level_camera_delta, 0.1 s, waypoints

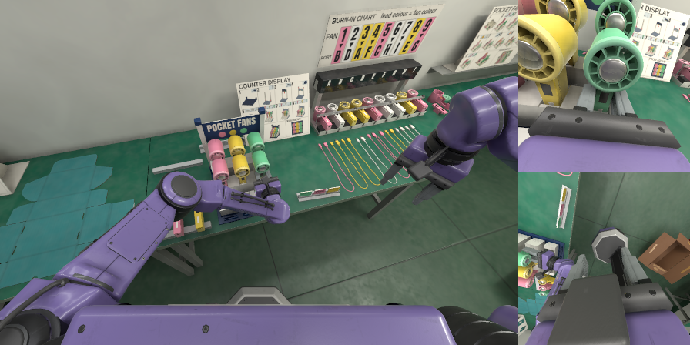R 330 388 235, 0 100 0, 71 0 -71, 64. L 7 646 474, -25 17 95, 97 0 26, 30. Base. Head 0 54. Camera 761, 0 81 58, 100 0 0

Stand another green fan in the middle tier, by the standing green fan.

R500500501500500500500 L500501500499499500516 B499500500 E502497
